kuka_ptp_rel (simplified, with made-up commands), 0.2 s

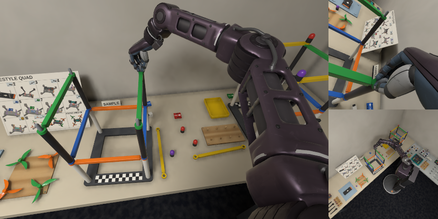R joints 98 36 -93 62 112 -61 -29, 630 -151 1148, 0 0 -100, 62 78 0, 5, tips 13 30 104, 17 45 104, 4 48 104, -11 43 102, -23 44 92. Torso joints 759. Base. Head -23 47. Camera 123 -33 1480, 63 -26 -73, -39 -92 0

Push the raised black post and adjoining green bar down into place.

PTP_REL {A1 -0.36, A2 -0.04, A3 0.00, A4 0.08, A5 -0.15, A6 0.34, A7 0.01}
GRIP(1.7)
SET_thumb({thumb_x 0.1, thumb_y 4.0, thumb_z -0.4})
